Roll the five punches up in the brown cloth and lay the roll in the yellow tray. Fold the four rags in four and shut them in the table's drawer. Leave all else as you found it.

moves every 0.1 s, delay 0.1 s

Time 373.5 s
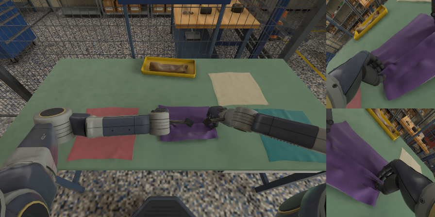C552 R556645342500600502488498599009t515530624i521554626m504554625r488551622l472556609e622569272 L501645339500600502498502400011t515469624i521441625m504445625r488445622l472443609e422590305 E500552

Rt500505500i500494499m500495500l500495500 Lt500495500i500504500m500505500r500505500l500506500
Rt500505500i500495499m500495500l500495500 Lt501495500i500504500m500505500r500505500l500506500
Rt500506500m500495500l500496500 Lt501495500i500504500m500505500r500505500
Rt500504500 Lt500494500i500504500
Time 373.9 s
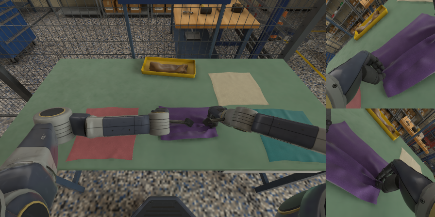C552 R556644342500600502488498599001t515533625i521550625m504549626r488547621l472550609e622569272 L501645339500600503498502400002t515465625i521445625m504451626r488452622l472450609e422590305 E500552

Rt501514496i499492497m501496498 Lt500494500i500505500
Rt503526490i498486494m501493496 Li500505499
Rt504534484i498481491m501490494 Lt500497499i500506499
Lt501488497m501504498
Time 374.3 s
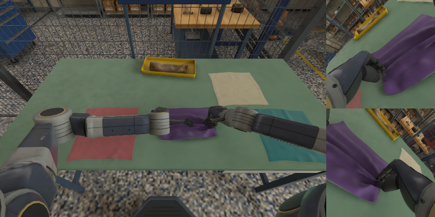C552 R556644342500600502488498599000t514535625i518549625m504548626r488547621l472549609e622569272 L501645339500600503498503400001t515465626i521448626m503451626r488453622l472451609e422590305 E500552

Lt502477492i499511496m501507497
Lt504466485i498516493m501510495
Rm503491495 Lt505464483i498517492m501511494
L500502499499500500500
